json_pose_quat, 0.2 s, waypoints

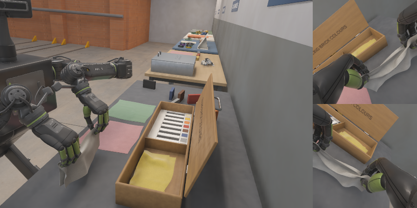R 407 -166 934, -2 10 -99, 98 18 0, 0, tips 16 43 122, 21 57 125, 4 58 125, -13 53 121, -28 55 109. L 392 -1 937, 1 -10 -99, -100 -1 -1, 0, tips 16 -42 122, 21 -56 124, 4 -56 125, -13 -53 121, -28 -54 109. Base. Camera 804 -595 1357, -27 88 -39, 94 32 7
{"right": {"position": [0.407, -0.166, 0.934], "rotation": [0.041, -0.641, -0.766, -0.032], "gripper": 0.000, "thumb": [0.016, 0.043, 0.122], "index": [0.021, 0.057, 0.125], "middle": [0.004, 0.058, 0.125], "ring": [-0.013, 0.053, 0.121], "little": [-0.028, 0.055, 0.109]}, "left": {"position": [0.392, -0.001, 0.937], "rotation": [0.032, 0.711, -0.702, 0.042], "gripper": 0.000, "thumb": [0.016, -0.042, 0.122], "index": [0.021, -0.056, 0.124], "middle": [0.004, -0.056, 0.125], "ring": [-0.013, -0.053, 0.121], "little": [-0.028, -0.054, 0.109]}, "base": [0.000, 0.000, 0.000]}

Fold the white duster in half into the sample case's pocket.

{"right": {"position": [0.408, -0.165, 0.935], "thumb": [0.016, 0.053, 0.118], "index": [0.021, 0.048, 0.122], "middle": [0.004, 0.055, 0.123]}, "left": {"position": [0.393, 0.000, 0.937], "thumb": [0.016, -0.044, 0.122], "index": [0.021, -0.054, 0.124], "middle": [0.004, -0.056, 0.124], "little": [-0.028, -0.055, 0.109]}}
